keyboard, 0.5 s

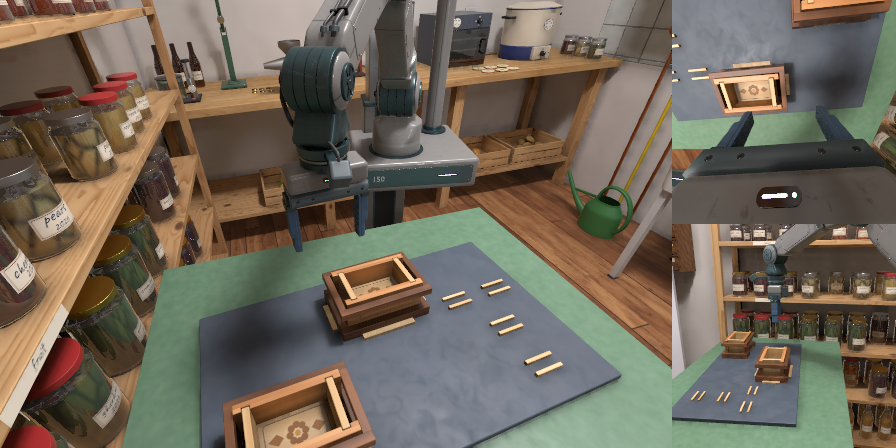R -25 308 414, 0 100 0, -94 0 -33, 90. Base. Camera 516, -3 57 82, 100 5 0

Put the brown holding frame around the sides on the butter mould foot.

esc
